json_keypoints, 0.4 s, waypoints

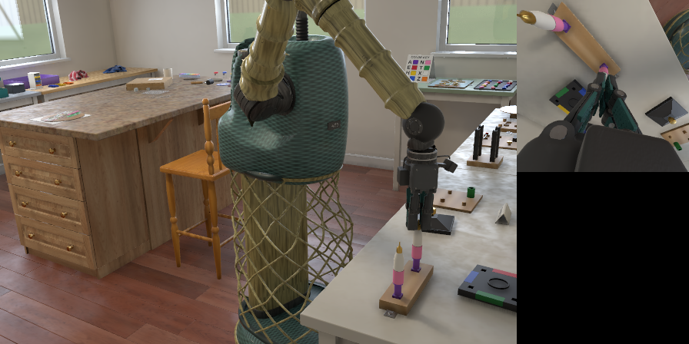R 778 -321 147, 0 0 -100, -76 65 0, 3. Base. Camera 1441 -1271 655, -76 57 -32, 62 79 -5
{"arm": {"points": [778.3, -321.8, 267.0, 787.1, -328.9, 147.0, 769.7, -314.0, 147.0]}, "base": [0.0, 0.0, 0.000]}

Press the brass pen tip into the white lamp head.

{"arm": {"points": [778.1, -322.2, 265.9, 804.6, -344.5, 145.8, 751.7, -299.2, 146.0]}, "base": [-0.2, 0.0, 0.000]}
